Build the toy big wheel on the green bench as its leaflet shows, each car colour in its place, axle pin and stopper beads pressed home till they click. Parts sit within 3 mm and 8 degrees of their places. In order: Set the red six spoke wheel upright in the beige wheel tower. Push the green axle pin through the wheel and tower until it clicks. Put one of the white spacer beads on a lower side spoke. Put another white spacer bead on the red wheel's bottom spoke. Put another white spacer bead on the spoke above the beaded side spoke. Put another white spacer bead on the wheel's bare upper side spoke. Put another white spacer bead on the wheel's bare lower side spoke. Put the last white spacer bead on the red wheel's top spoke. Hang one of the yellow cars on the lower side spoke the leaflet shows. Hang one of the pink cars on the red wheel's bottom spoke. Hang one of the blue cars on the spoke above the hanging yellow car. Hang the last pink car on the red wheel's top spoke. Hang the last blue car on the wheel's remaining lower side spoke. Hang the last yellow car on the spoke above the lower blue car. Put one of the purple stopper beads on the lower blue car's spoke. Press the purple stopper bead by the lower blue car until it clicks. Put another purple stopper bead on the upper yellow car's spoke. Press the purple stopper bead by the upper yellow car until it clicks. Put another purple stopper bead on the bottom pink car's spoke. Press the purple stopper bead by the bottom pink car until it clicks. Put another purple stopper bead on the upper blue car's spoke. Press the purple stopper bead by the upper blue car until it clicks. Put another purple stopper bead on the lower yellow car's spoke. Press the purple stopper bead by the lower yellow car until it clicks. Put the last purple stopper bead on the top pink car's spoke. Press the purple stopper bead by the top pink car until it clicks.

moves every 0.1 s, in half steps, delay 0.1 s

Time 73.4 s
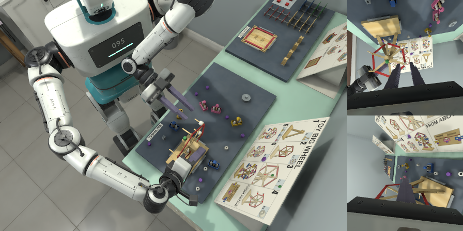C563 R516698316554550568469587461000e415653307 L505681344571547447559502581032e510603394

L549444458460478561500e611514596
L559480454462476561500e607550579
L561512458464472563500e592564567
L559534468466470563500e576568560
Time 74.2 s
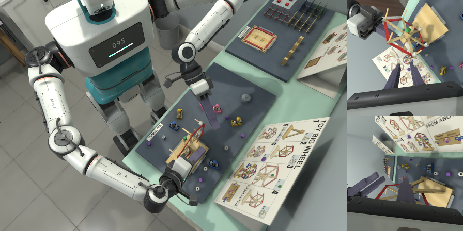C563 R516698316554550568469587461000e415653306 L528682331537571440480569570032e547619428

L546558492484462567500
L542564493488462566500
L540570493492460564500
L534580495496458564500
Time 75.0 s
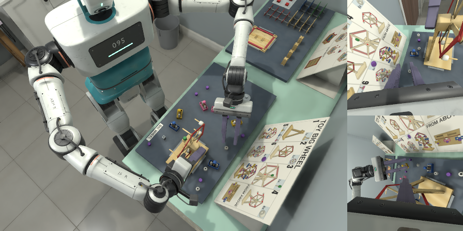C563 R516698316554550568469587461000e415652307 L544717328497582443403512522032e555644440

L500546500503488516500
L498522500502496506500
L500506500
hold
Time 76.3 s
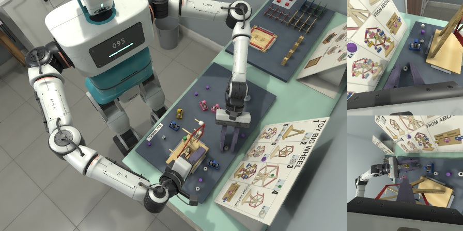C563 R516698316554550568469587461000e415653307 L544735328492582444401500514032e554655437

hold
hold
L500500500500500500468
hold
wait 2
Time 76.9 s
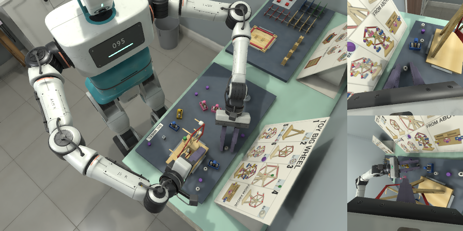C563 R516698316554550568469587461000e415653307 L544736328492582444401500514024e554656437

hold
hold
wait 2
L500482500
L498458496498502496500
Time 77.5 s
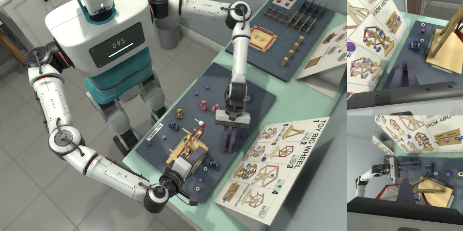C563 R516698316554550568469587461000e415653307 L544736328492582444401500514014e554656437

L483424485496510486500
L469396473493518476500e502446490
L461386467493526468500
L457386467493532460500
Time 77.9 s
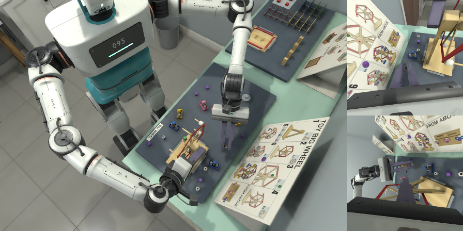C563 R516698316554550568469587461000e415653307 L540717324497580441404514524014e555648437

L457386467492536452500
L455386467492538448500
L451388470494538444500e479430463
L449388474496538440500e473422463
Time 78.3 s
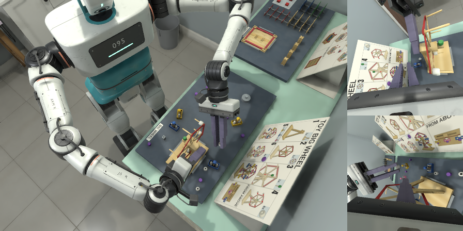C563 R516698316554550568469587461000e415653307 L530692317509576435426549546014e553636431

L443390482500540436500e465422461
L434396490502538434500e457420461
L420412505504536434500e449420462
L409434519506534436500e441422462
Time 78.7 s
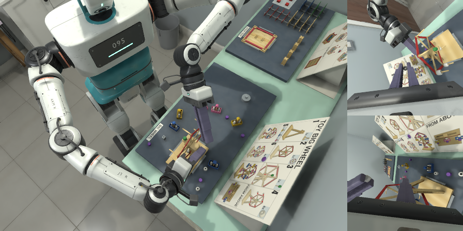C563 R516698316554550568469587461000e415653307 L516668314525567430474574562014e545618422

L401478529510532438500
L399524531512528440500
L409560517512524444500
L420582503512520450500
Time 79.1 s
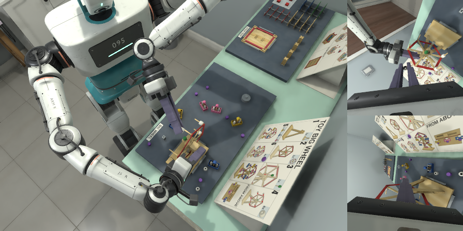C563 R516698316554550568469587461000e416652307 L494666320538557427526569568014e530604411

L438592488511516460500
L455586475509512470500
L479560473505508482500
L499532476504504490500
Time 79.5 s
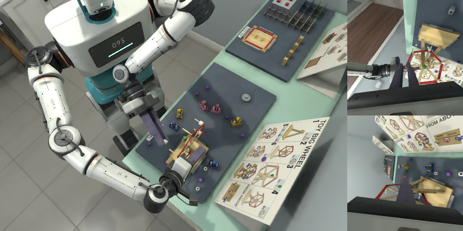C563 R516698316554550568469587461000e415652307 L482685316546550427551552568014e510608390

L506514488
L504504496
L502500500500502500500
hold
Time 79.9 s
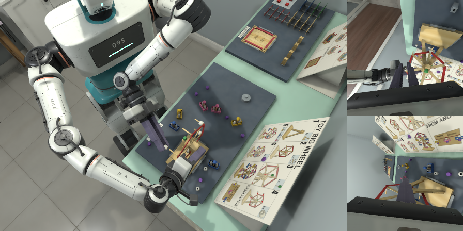C563 R516698316554550568469587461000e415652307 L483688314547550427553550568014e507611387

hold
hold
L504498498
L508496498
L508496496
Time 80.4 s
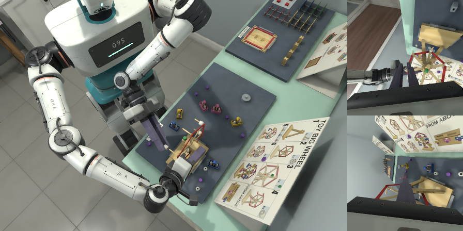C563 R516698316554550568469587461000e415652307 L483688313547550427554550568014e508610388

L508498494
L508500494
L510500494e498498502
L514500490
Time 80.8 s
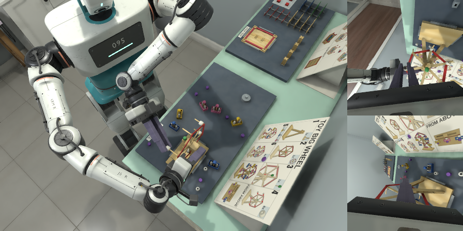C563 R516698316554550568469587461000e415652307 L485687312547550427554550568014e509610388

L518500485
L523500481
L525500481
L518500485
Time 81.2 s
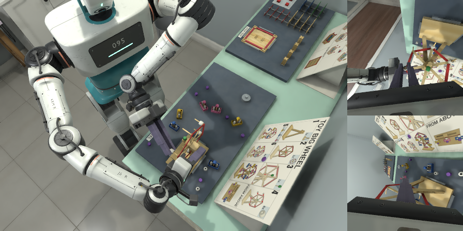C563 R516698316554550568469587461000e415652307 L489687309547550427554550568014e511610389

L510500492
hold
hold
L500500500
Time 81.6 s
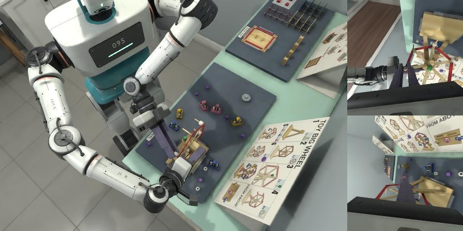C563 R516698316554550568469587461000e415652307 L492687307547550427554550568014e512611390

hold
L500500500500500500510
L500500500500500500509
hold
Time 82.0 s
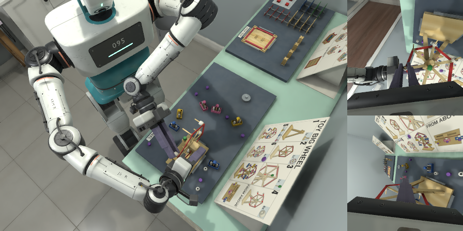C563 R516698316554550568469587461000e415652307 L492687307547550427554550568014e512611390

hold
hold
hold
hold
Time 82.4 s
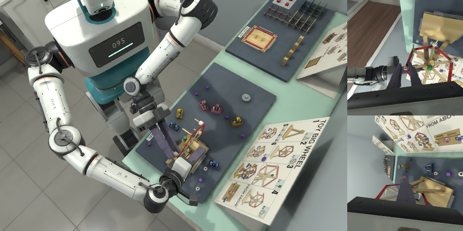C563 R516698316554550568469587461000e415653307 L492687307547550427554550568023e512611390

hold
hold
R494492488 L488500510
R487486472498500498532 L473500523
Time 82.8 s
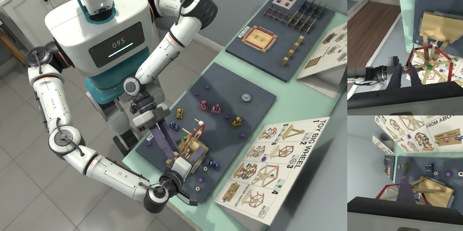C563 R516698316554550568469587461000e415653307 L492687307547550427554550568023e512611390

R483496455488496492500 L455500533500498502500
R482514443473492485500 L449496546498498504500
R490536446457486475500 L466486569496494514500
R500552454445480468500 L495472586493490526500
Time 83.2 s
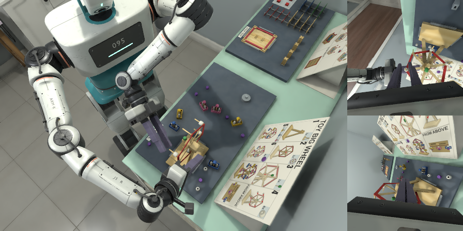C563 R513698306555553564476584451013e415652306 L483687315546550427552551568023e508610388

R505554462439476466500 L543464579491486536500
R505550464437476468500 L582462559491482542500e618486606
R505550466437474470500 L602466547494478546500e624502632
R503552468437472472500 L609472540494474550500e619524648
